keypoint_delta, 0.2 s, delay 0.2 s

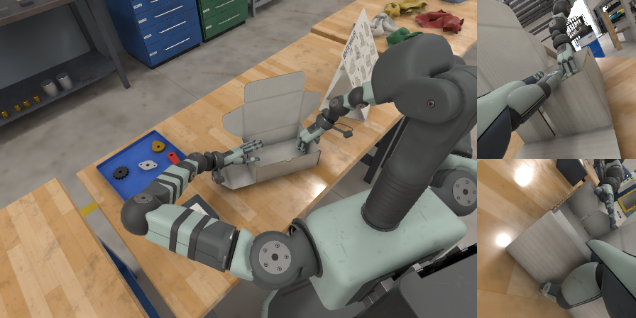R 201 798 704, -3 100 1, -96 -2 -27, 9, tips 13 27 103, 17 47 103, 3 50 104, -10 47 101. L -16 774 621, 56 83 2, -61 43 -66, 41, tips 57 -74 73, 28 -123 78, 5 -132 82, -19 -124 79. Base. Camera 814, -5 76 65, 100 7 0

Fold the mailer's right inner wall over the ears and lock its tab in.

R502513502492500492508500497t501505498i500502501m500501501r500502501 L500501501497502498502498504t501500500i500500500m500500500r500499499 B500500500
